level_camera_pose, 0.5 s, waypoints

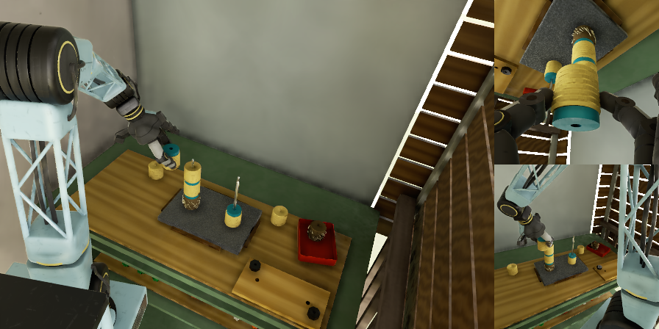R -157 773 949, 51 85 11, -20 0 98, 51, tips 0 -39 176, 30 99 175, 0 35 178, -30 108 170. Camera 1062, 8 64 77, 99 -12 0
R461693487551585511480500598051t500500500i500500500m500500500r500500500

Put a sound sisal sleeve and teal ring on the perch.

R508684479552585498503500600036t500515496m500477494r500501500
